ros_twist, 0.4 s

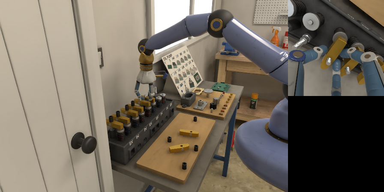R 660 -17 150, 4 -2 -100, -4 100 -2, 25, tips 0 -28 147, 13 9 143, -14 9 144. Base. Camera 141 823 594, 49 -77 -40, -85 -52 -3

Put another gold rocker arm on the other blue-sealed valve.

twist: {linear: {x: 0.000, y: 0.000, z: 0.002}, angular: {x: 0.00, y: 0.00, z: 0.00}}
gripper: {position: 0.034}
thumb: {thumb_x: 0.000, thumb_y: 0.003, thumb_z: -0.002}
index: {index_x: 0.015, index_y: 0.006, index_z: 0.004}
middle: {middle_x: -0.014, middle_y: 0.008, middle_z: 0.004}
cmd_vel: {linear: {x: 0.000, y: 0.000}, angular: {z: 0.000}}
